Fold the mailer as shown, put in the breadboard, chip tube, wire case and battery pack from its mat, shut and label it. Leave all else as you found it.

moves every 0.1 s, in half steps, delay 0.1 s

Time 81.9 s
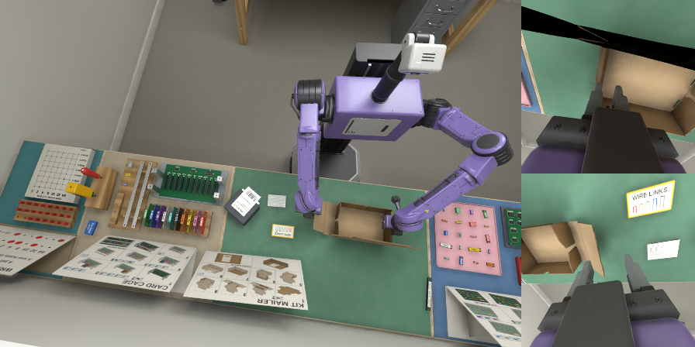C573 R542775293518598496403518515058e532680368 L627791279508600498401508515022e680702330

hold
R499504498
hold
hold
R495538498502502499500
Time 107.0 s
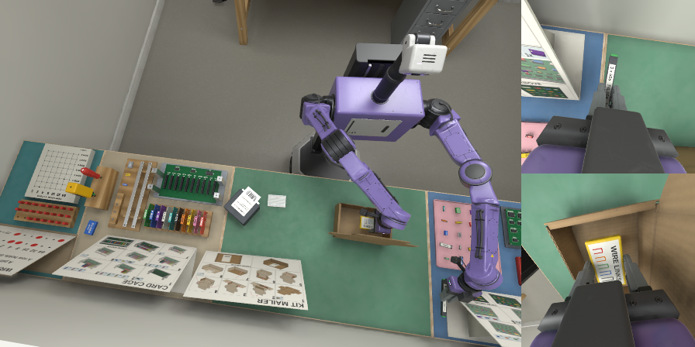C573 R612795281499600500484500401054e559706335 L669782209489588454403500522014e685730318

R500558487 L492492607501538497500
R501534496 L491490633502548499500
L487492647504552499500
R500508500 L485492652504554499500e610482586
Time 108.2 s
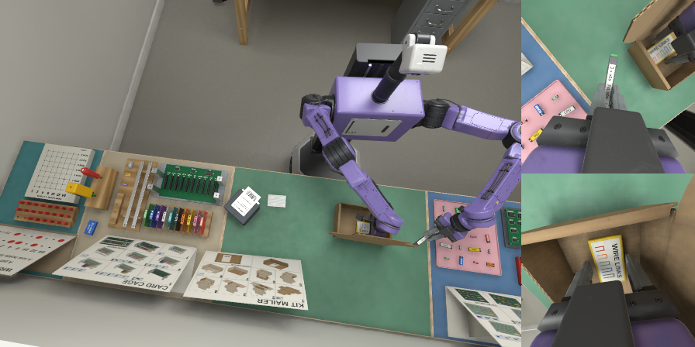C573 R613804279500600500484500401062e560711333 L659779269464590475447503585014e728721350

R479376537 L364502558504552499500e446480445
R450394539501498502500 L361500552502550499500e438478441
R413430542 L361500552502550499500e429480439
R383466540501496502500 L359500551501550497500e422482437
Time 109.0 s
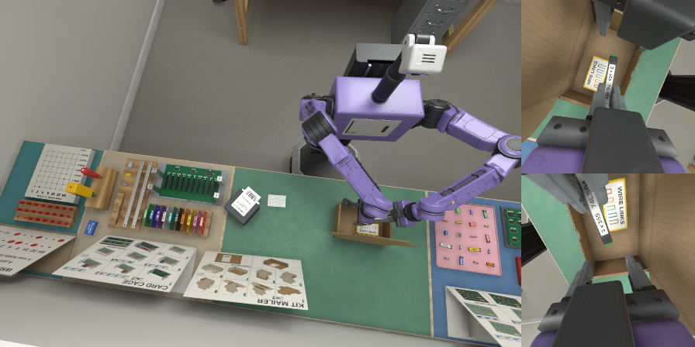C573 R590781290500600499486499401070e538692347 L615780287461592500502501600014e707715332

R358504536 L444602520500520500500e453542458
R358504536501496502500 L476616509
R358504536e395510563 L492612503
R358504536501496502500 L501590502
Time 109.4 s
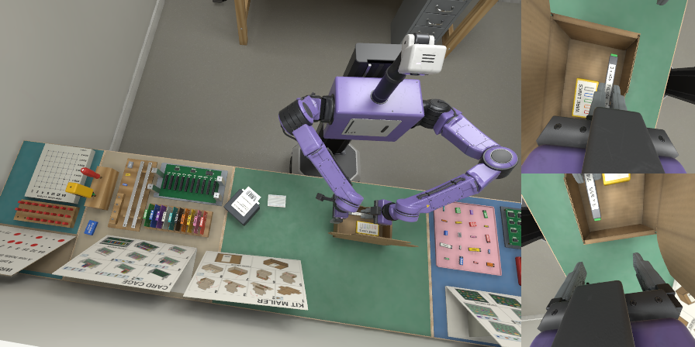C573 R567781296501600499487499401087e521690356 L603793292462592506516500599014e697721325

R356504537 L503562501500500500500
R354506538503496501500 L500536500
R356506537 L500518500
R358506536503496501500e419544580
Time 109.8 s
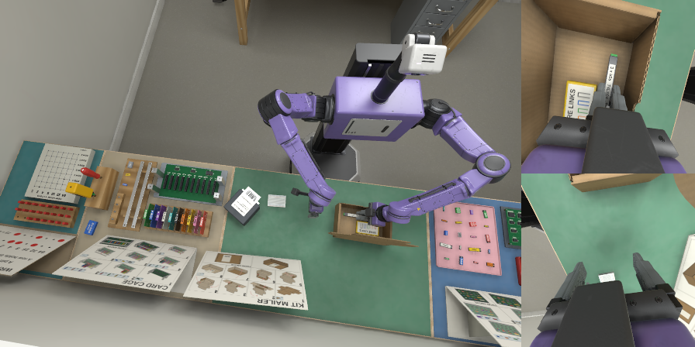C573 R544781301501600499489499401087e504693368 L603805292461592506516500599014e696726322

R358506536e424550583 L502506499
R367526533501496502500e433556569 L502504499499500498510
R389556527e445556548 L502500499499500498508
R422578520e458552519 L502490499
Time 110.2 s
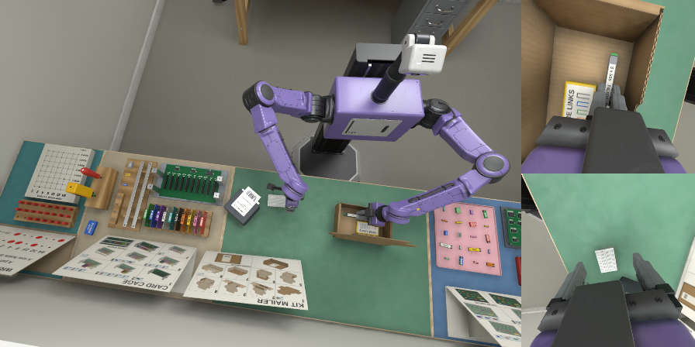C573 R521782307501600499491499400087e491701381 L603806292461592506516500599024e696726322

R455582512 L502472499
R479566507 L500444500
R493540505 L500412500
L506388498502496499500e514456522
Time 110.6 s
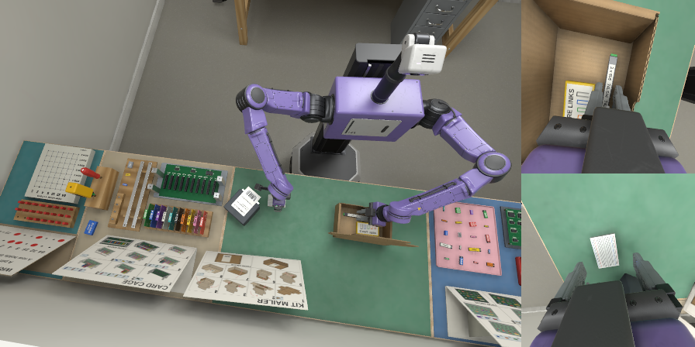C573 R512794309500600500492500400087e486708383 L603803292461592506516500599022e696724323

L516376496504488499500e519450529
L536392489509472495500e526452535
L563424481514452491500e531454540
L584456474519434489500e538462541
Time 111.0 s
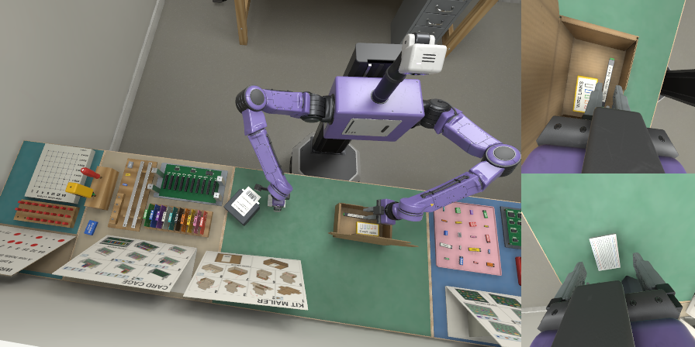C573 R511797310500600499492499400087e486709383 L606784291462592505510499599022e699716327

L594478472521426488500e538468541
L598490471521422488478e536472540
L600496470521422486500e531476538
L600496470521422486500
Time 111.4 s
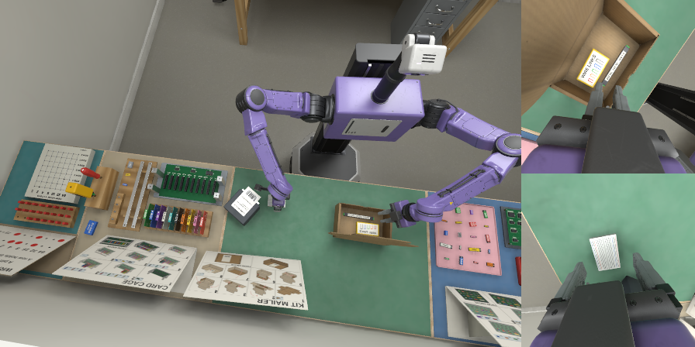C573 R511797310500600499492499400087e486709383 L620779287466594501472489595008e705711334

L600496470522422486500
L600496470523422487500
L601498472523422487500
L584498478517434489500
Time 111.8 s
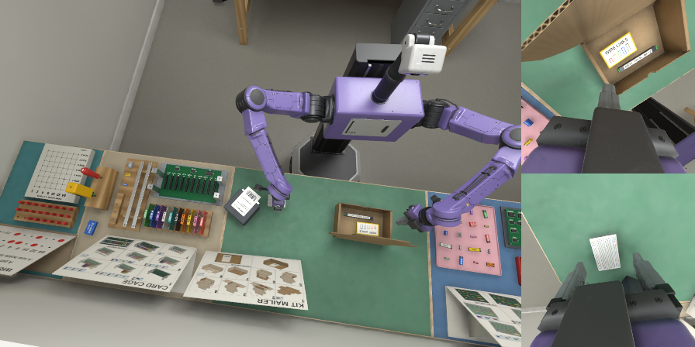C573 R511797310500600499492499400087e486709383 L636778282473596500433482572000e709707340

L552498485510458492500
hold
L508500499
hold
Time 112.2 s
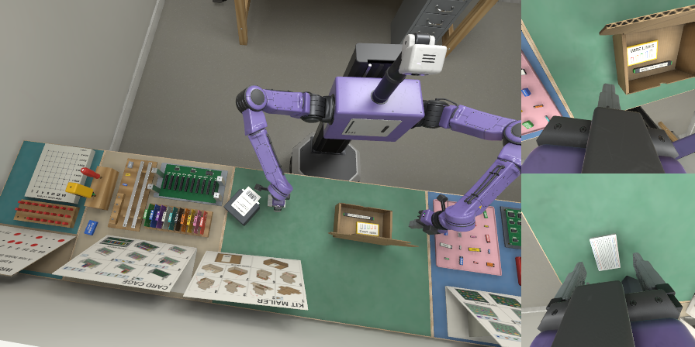C573 R512797310500600499492499400087e486709383 L647778279478597500415480548000e710705343

hold
hold
hold
L531498491507476495500e503500503
L560498483514454493500e505496507
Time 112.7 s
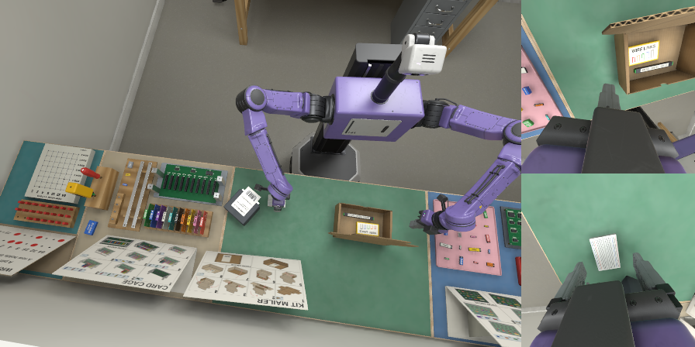C573 R511797310500600499492499400087e486709383 L647778279478598500414481547000e710704343

L572498480516444490500e503494508
L562498484514452491500e500492506
L539500490509470495500e497494503
Le499496503
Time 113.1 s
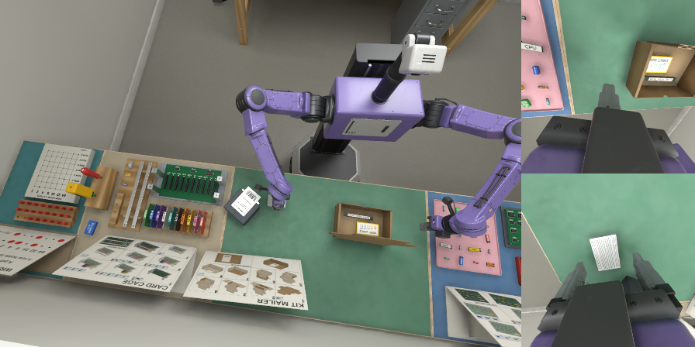C573 R512797310500600499492499400087e486709383 L657778276482598503404482520000e710704344

hold
hold
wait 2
R499518503
R499536504502500499500
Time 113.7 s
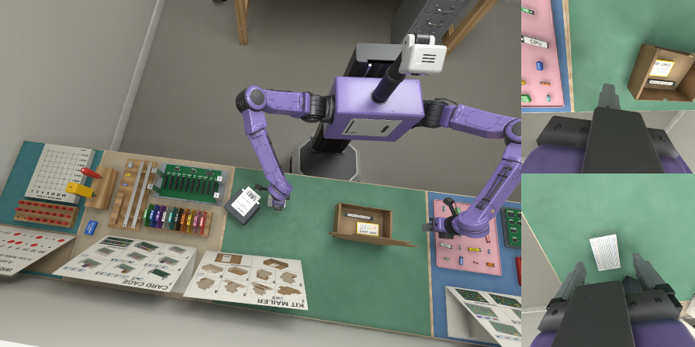C573 R511797310500600499492499400087e486709383 L659778276483598503403483516000e710703344

R500552506
R499556504
R499548504
R499536503e494518489
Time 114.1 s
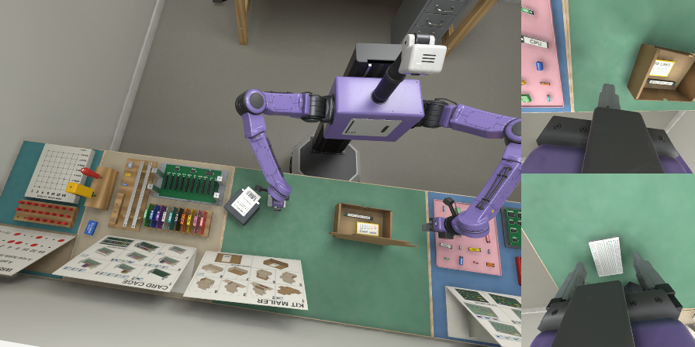C573 R511804310500600500492500400087e485711380 L659778276483598503403483516000e710703344

R501520502
R500510500500500500463
R500504500 L500498500
R500504500
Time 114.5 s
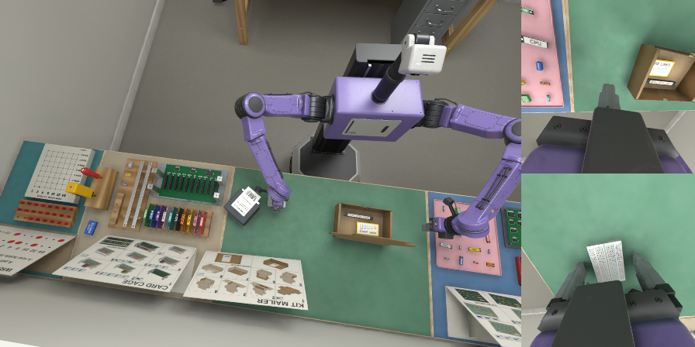C573 R511808311500600500492500400087e484713379 L659778276483598503403483516000e710703344

hold
R500498500
R500482500
R500462500
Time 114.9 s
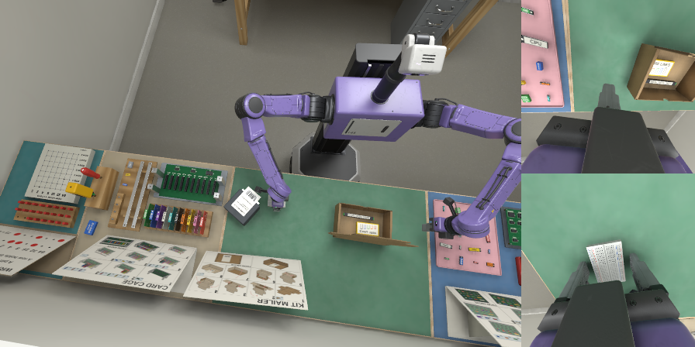C573 R511809311500600501492501400061e484713379 L659777276483598503403483516000e710703344

R500436500
R501416502e507474531
R503406501500500500495e488504538
R503404501e465554538
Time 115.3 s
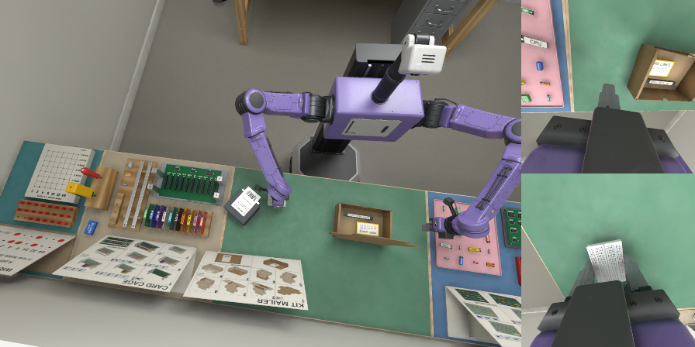C573 R511800311500600500492500400054e485710382 L659777276483598503403483516000e710703344

R500418500e461568529
R496434499e472558517
R496458499e486532507
Re494514502
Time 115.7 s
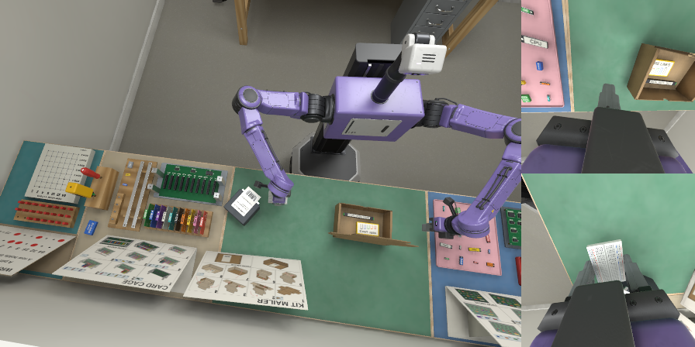C573 R511786311500600500492500400054e480718387 L658777276483598503403483516000e710703344

hold
hold
hold
R525500493e503498484
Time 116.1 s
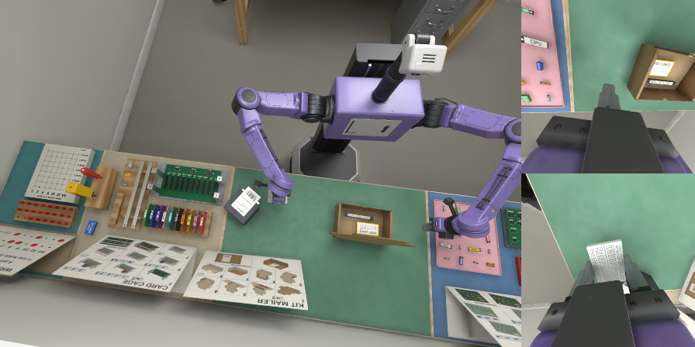C573 R511784311500600501492501400054e480719388 L659777276483598503403483516000e710703344

R555498487500502500500e509492465
R592496477e523470441
R619496470498504501500e542448423
R638496465e562432412
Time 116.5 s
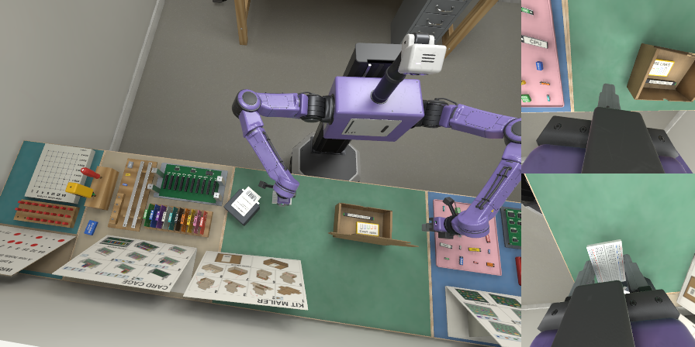C573 R518783309500600501491501400054e481718383 L658777276483598503403483516000e710703344

R646496462e575432407
R648496463499502496500e585438406
R650496463499504496500
R651498465
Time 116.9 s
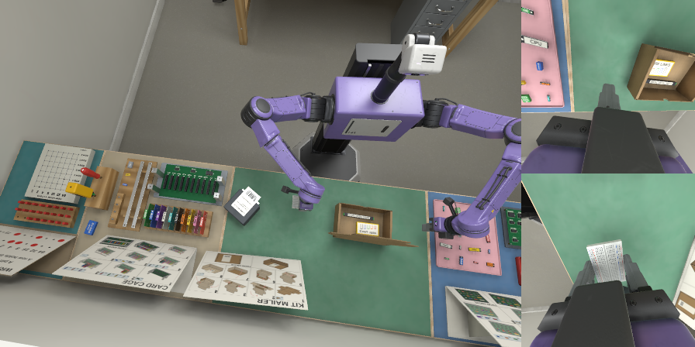C573 R540783303499600500490500401054e492706368 L659777276483598503403483516000e710703344

R650496463499504498500
R648496463
R648496463499504498500
R648496463
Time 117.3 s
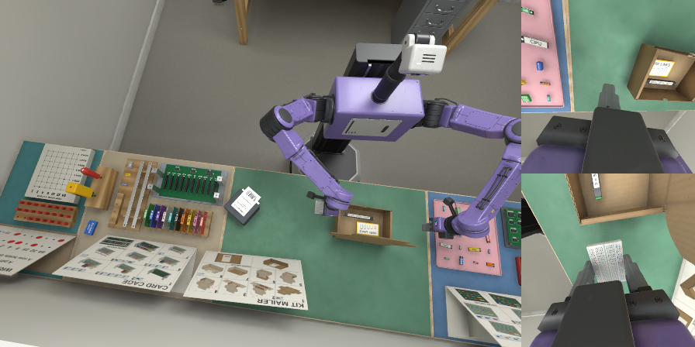C573 R564782297499600501488501401054e510699354 L659777276483598503403483516000e710703344

R648496463497504499500
R648494463497504499500e618510445
R648496462
R643508459499504498500
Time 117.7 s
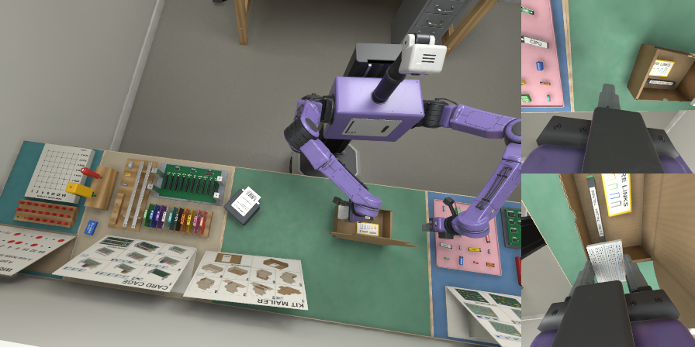C573 R588782291499600500486500401054e530698344 L659777276483598503403483516000e710703344

R629526458
R594564455
R554596455497502497500
R521608458
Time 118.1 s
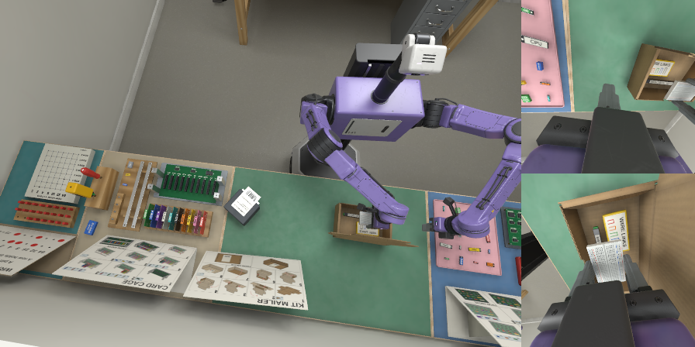C573 R609785285499600501484501401054e548704336 L659777276483598503403483516000e710703344

R502598463e518562468
R496572476
R495546487
R498524494
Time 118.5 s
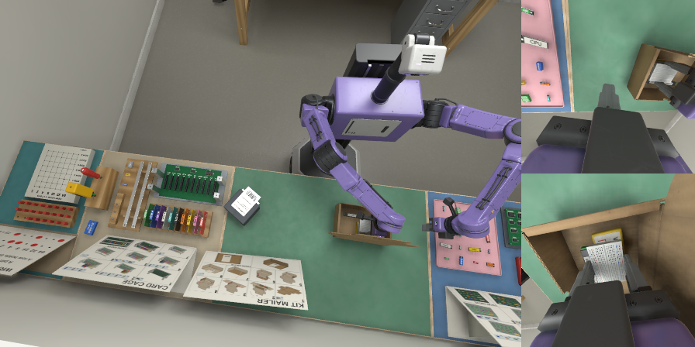C573 R612802279501600500484500401054e553714330 L658777276483598503403483516000e710703344

R497512499
hold
R497502499500500500510
R499500498500500500508
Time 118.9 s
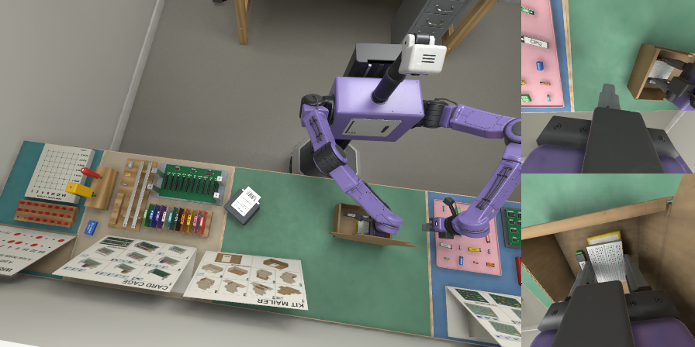C573 R611804278500600500484500401054e553716329 L659777276483598503403483516000e710703344

R500496500
R501480504
R502460512
R503428520
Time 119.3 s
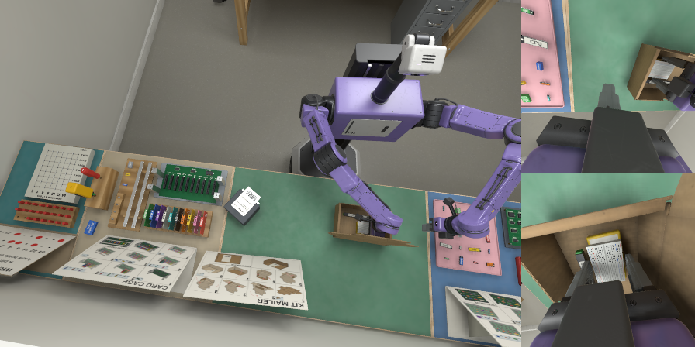C573 R611804278500600500484500401062e553716330 L659777276483598503403483516000e710703344

R500400530500504500500
R485386535500518500500e472430540
R464392536501536502500e461426546
R440418534501556502500
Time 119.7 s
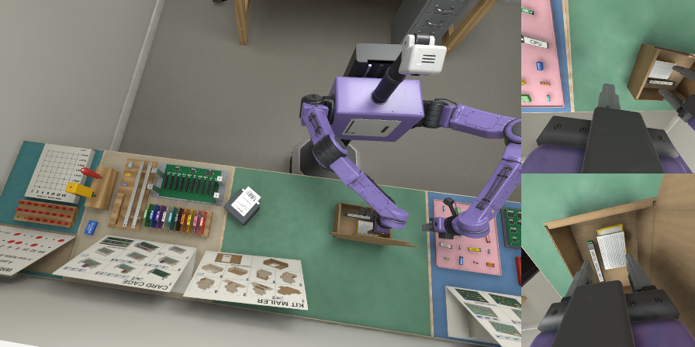C573 R611790282501600499481499402062e551707334 L659777276483598503403483516000e710703344

R421446529502570499500
R409470524502580499500
R403480520502584499500
R402486518501586502500
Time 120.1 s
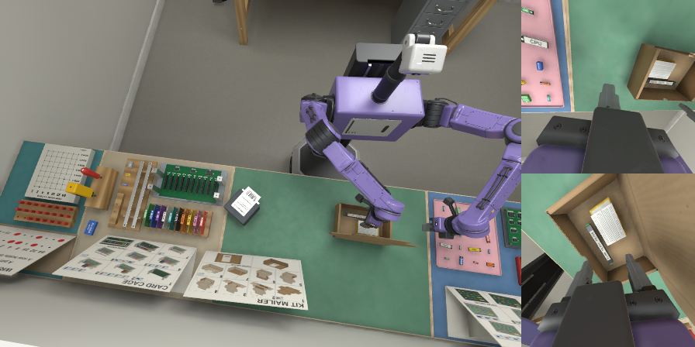C573 R600779287500600499449500414062e543696342 L659777276483598503403483516000e710703344

R403486520501586502500 L497500503499498498500
R403486520500586500500e464464553 L479496514498496494500
R403486520500586500500e466468553 L458492530498494488500
R403486520502586499500 L427486550498490482500
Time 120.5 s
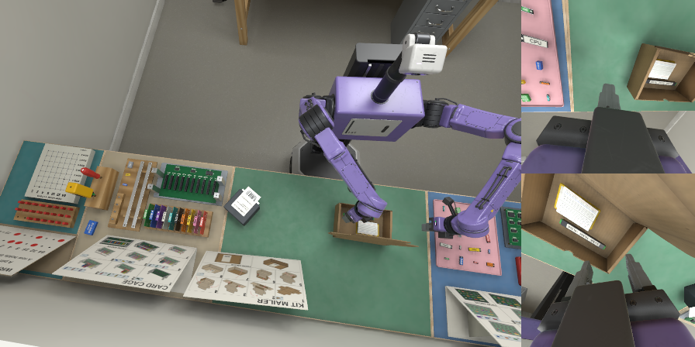C573 R585777290500600499414499448062e537689351 L658777276484599503403483516000e709702344

R405486519502584499500 L408482563497486475500
R419488517502570499500 L412484562497486475500
R439492514500554500500 L429486551498488482500e433456509
R464496507501534502500 L458492532498494488500e460476506
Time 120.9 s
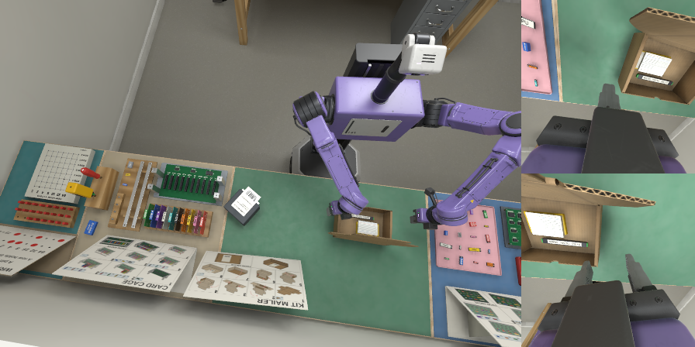C573 R569775293501600500400501492062e533684360 L645775285495600500401495510000e699694346

R484498504
L496500506
hold
hold
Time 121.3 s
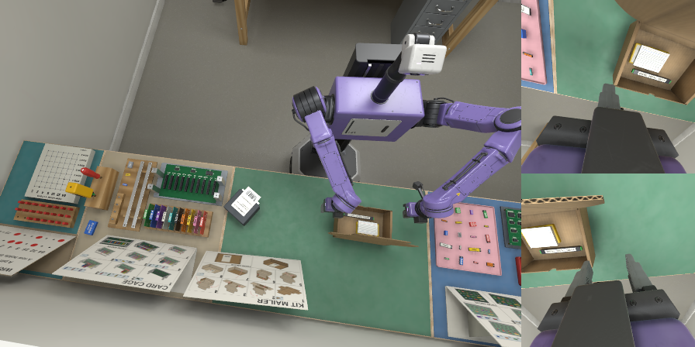C573 R565774294500600500400500507062e532683362 L640774289501600499400501507000e694690347

hold
hold
hold
L501500497
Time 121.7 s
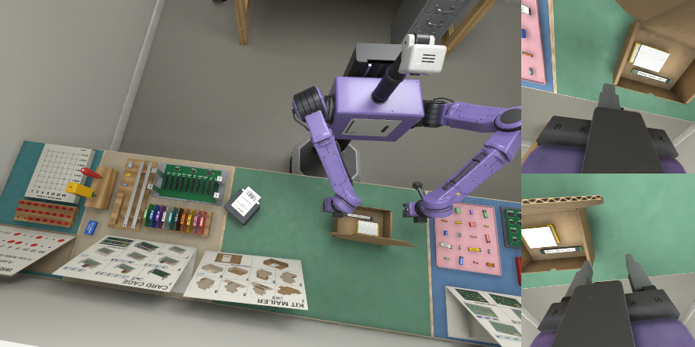C573 R565774294500600500400500507062e532683362 L640774289501600499400501507000e694690347

hold
hold
hold
hold
B500500496
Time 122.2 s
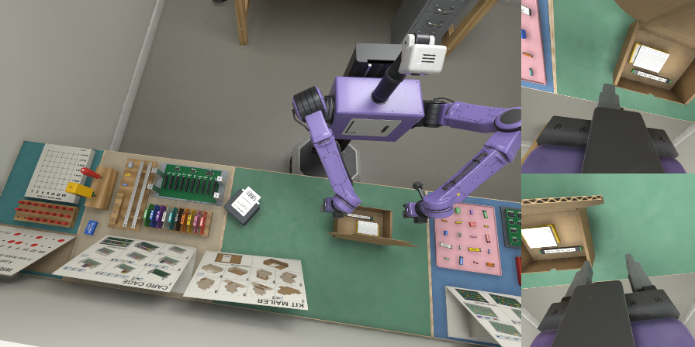C573 R565774294500600500400500507062e532683362 L640774289501600499400501507000e694691346

B499500490
B498500483
B497500476
L498498501 B497500469
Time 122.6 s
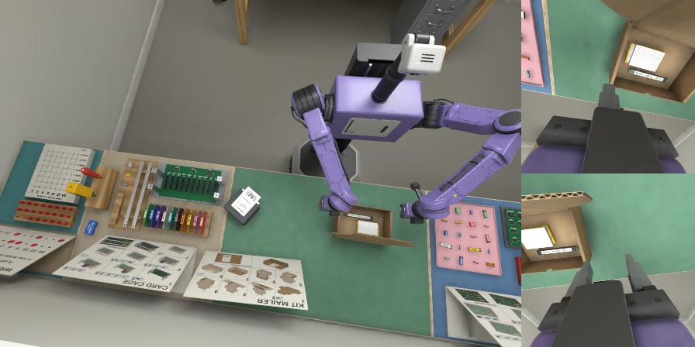C573 R561774296500600500401500510062e531683365 L636774288500600499401501510000e692691345

R498500501 B496500463
R498500501 B495500457
L498500501 B494500451
B494500445
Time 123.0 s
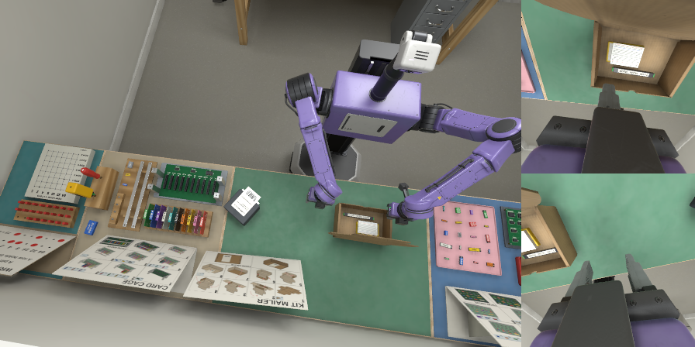C573 R548774305500600500402500522062e527683375 L621774288500600499402501522000e685691338

B494500440
R498500501 B493500436
L498500501 B492500432
B492501428
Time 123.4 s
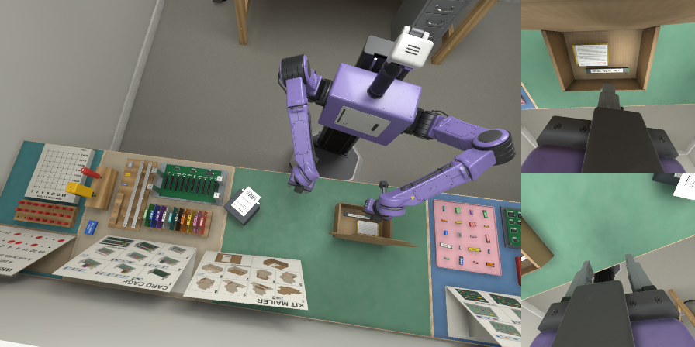C573 R530774321500600500408500540062e523683393 L599774290500600499408501540000e671691328

B491501424
B491501421
B491501419
B491501417
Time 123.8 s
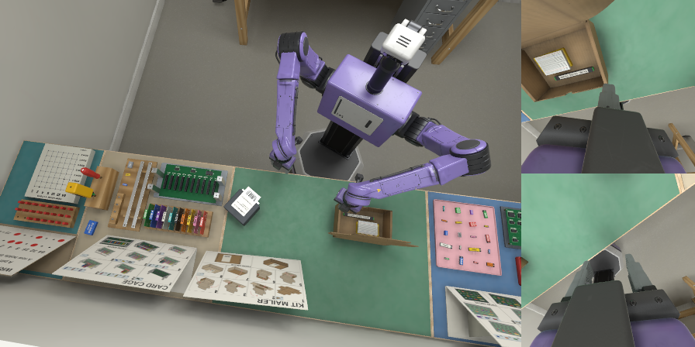C573 R513774345500600500420500560062e522683417 L573774300500600499420501560000e652691320

B491501416
B491501415
B490501415
B490501416
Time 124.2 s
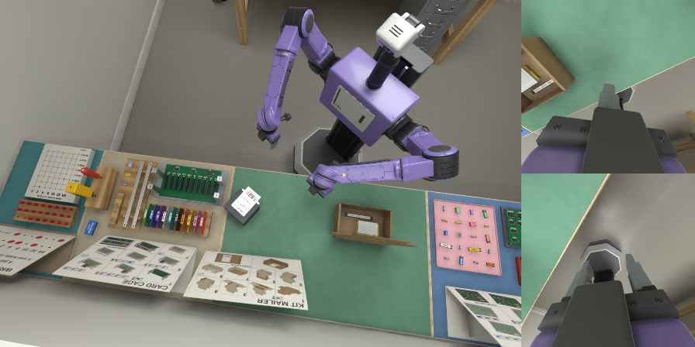C573 R500774376500600500438500578062e527683443 L547774317500600499438501578000e629691316

B491501417
B491501419
R500500500 B491501421
B492501424
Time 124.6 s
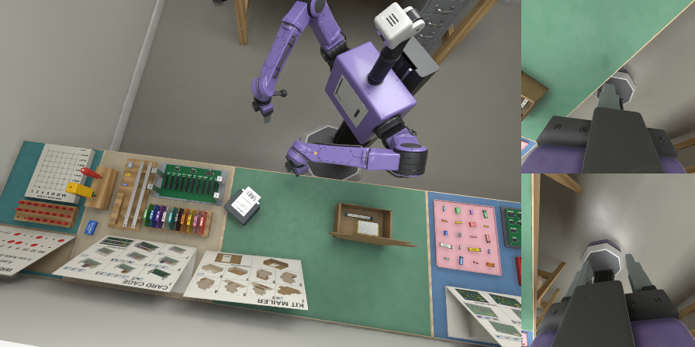C573 R496774408500600500459500591062e539683466 L527774340500600499459501591000e606691319

B492501427
B492501431
B493501435
B494501440
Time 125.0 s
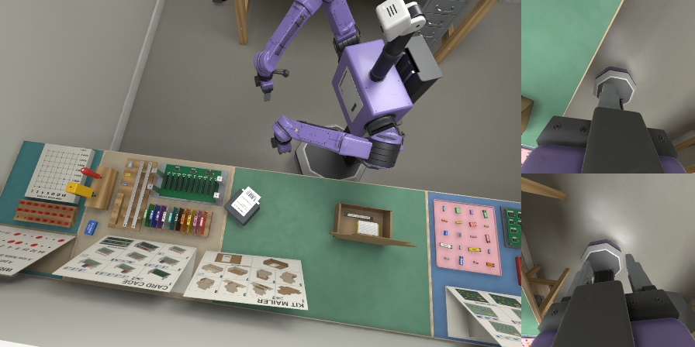C573 R500774436500600500480500598062e555683484 L514774363500600499480501598000e587691325

B494501445
R499500498 B494501450
B495501456
L501500497 B496501463
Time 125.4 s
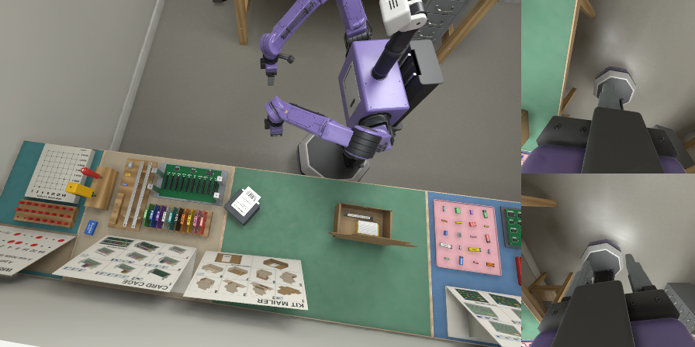C573 R506774457500600500496500600062e569683495 L509774381500600499496501600000e573691333

B497501469
R499500498 B498500475
B498500482
R499500496 L501498497 B499500489
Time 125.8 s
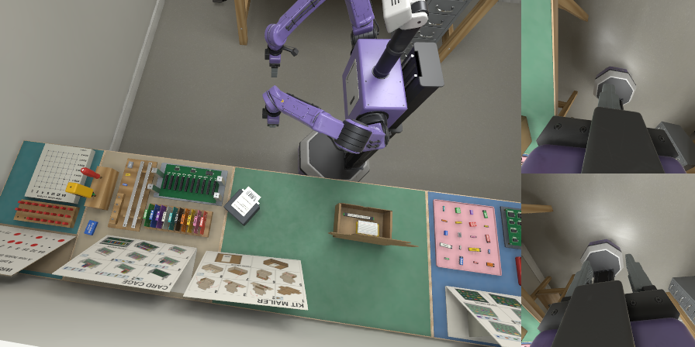C573 R510774467500600500505500600062e577683500 L507774392499600499505501600000e566691338

L501498497 B500500495
B503500499
B508500500
R498500501 B514500499
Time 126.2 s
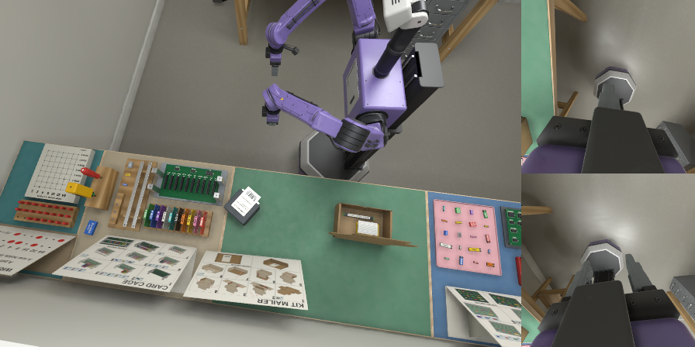C573 R511774468500600500506500600062e579683501 L506774393499600499506501600000e564690339

B519500498
B525500498
B531500498
B536500497
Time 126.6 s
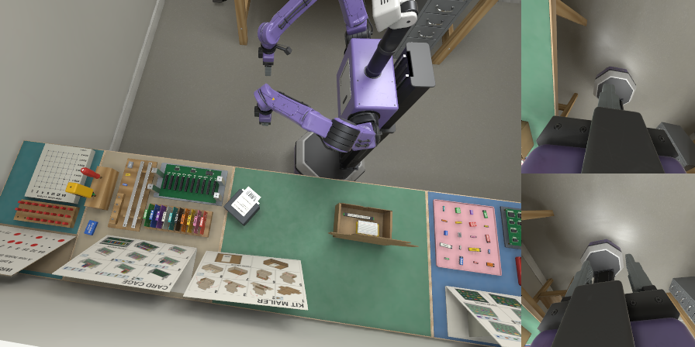C573 R501774468500600500506500600062e570683501 L497774393499600499506501600000e557690340

B540500497
B545500498
B549500499
B554500499
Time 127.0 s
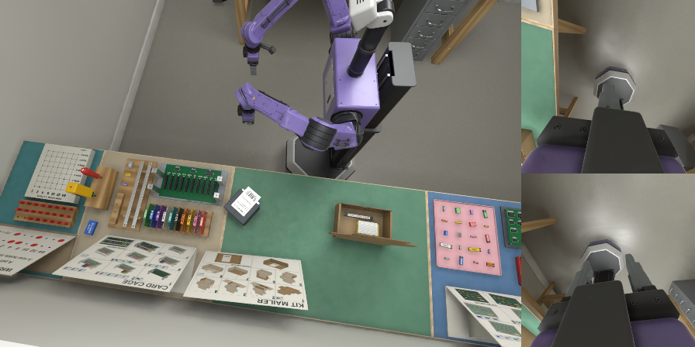C573 R483774469500600500506500600062e553683502 L478774394499600499506501600000e539690341

B558500498
B561500498
B564500499
B567500499
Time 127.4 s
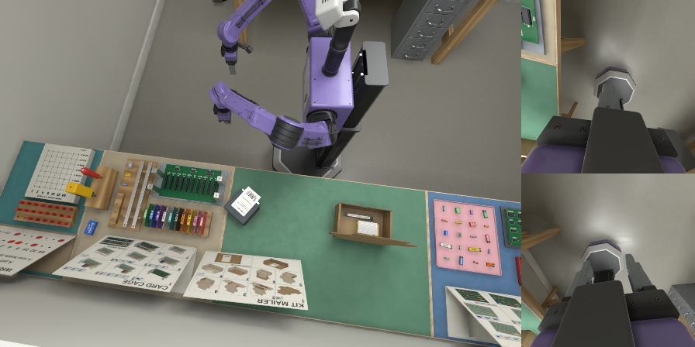C573 R458774471500600500506500600062e529683504 L453774396499600499506501600000e514690342

B569500499
B571500499
B572500499
B573500499
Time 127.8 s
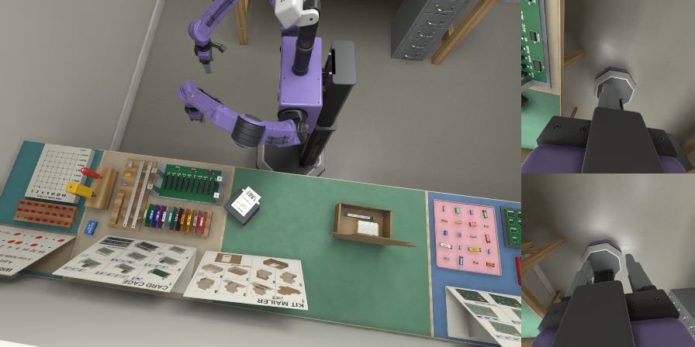C573 R427774473500600500506500600062e499683505 L422774398499600499506501600000e484690344

B574500499
B574500499
B574500499
B573500499
